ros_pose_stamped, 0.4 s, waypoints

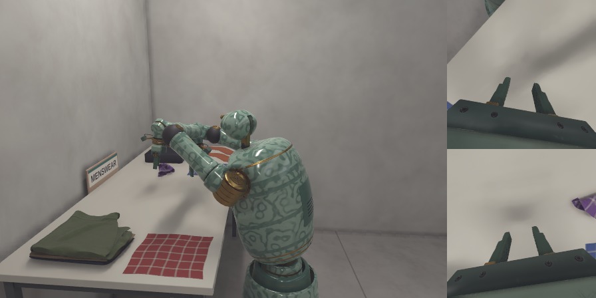R 722 -108 909, 13 5 -99, 39 -92 1, 44. L 463 -84 906, -1 2 -100, 56 83 1, 46. Base. Camera -290 1283 1436, 39 -88 -25, -91 -41 0
right_pose: {position: {x: 0.7222, y: -0.1084, z: 0.9085}, orientation: {x: -0.978, y: -0.198, z: -0.071, w: 0.011}}
right_gripper: {position: 0.0442}
left_pose: {position: {x: 0.4628, y: -0.0840, z: 0.9063}, orientation: {x: -0.291, y: -0.957, z: -0.007, w: 0.005}}
left_gripper: {position: 0.0461}
base: {forward: 0.0000, left: 0.0000, turn_left: 0.000}

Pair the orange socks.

right_pose: {position: {x: 0.7219, y: -0.1085, z: 0.9086}, orientation: {x: -0.977, y: -0.198, z: -0.071, w: 0.011}}
left_pose: {position: {x: 0.4628, y: -0.0844, z: 0.9063}, orientation: {x: -0.291, y: -0.957, z: -0.008, w: 0.005}}
base: {forward: 0.0301, left: -0.1063, turn_left: -0.014}
